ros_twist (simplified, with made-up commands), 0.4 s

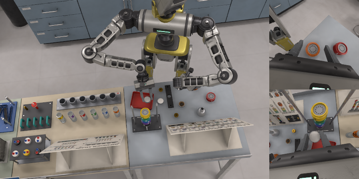R 413 -45 174, 52 25 -82, 43 -90 0, 39. L 187 219 60, -52 49 -70, 69 72 0, 74. Base. Camera 1116 150 1625, -45 -17 -88, -21 97 -8

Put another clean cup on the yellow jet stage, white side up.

right_twist: {linear: {x: 0.090, y: -0.031, z: 0.076}, angular: {x: 0.00, y: 0.00, z: -0.32}}
right_gripper: {position: 0.029}
left_twist: {linear: {x: 0.000, y: 0.000, z: 0.000}, angular: {x: 0.00, y: 0.00, z: 0.00}}
left_gripper: {position: 0.074}
cmd_vel: {linear: {x: 0.000, y: 0.000}, angular: {z: 0.000}}
